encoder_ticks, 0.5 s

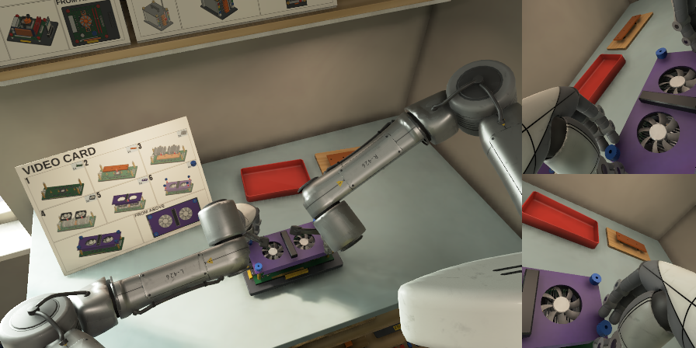R joints 99 35 -106 112 -117 81 -44, 529 -86 905, -1 1 -100, 84 -54 -1, 25, tips 15 30 134, 25 70 135, 7 71 135, -11 44 70. L joints 59 53 -74 121 39 -61 56, 600 99 903, -1 2 -100, -83 55 2, 22, tips 15 -32 134, 26 -70 135, 7 -70 135, -11 -45 66. Torso joints 730. Base. Camera 33 224 1734, 67 -19 -72, -31 -95 -3
3175,2450,839,3321,713,2974,1552,25,15,30,134,25,70,135,7,71,135,-11,44,70,2716,2653,1205,3429,2496,1359,2686,22,15,-32,134,26,-70,135,7,-70,135,-11,-45,66,730,0,0,2048

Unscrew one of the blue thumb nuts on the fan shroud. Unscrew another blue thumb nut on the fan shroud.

3126,2369,879,3090,996,3149,1880,25,15,30,134,26,71,135,7,71,135,-11,44,71,2866,2679,1140,3274,3163,1562,1757,24,16,-31,134,26,-70,135,7,-71,135,-11,-44,71,730,0,0,2048
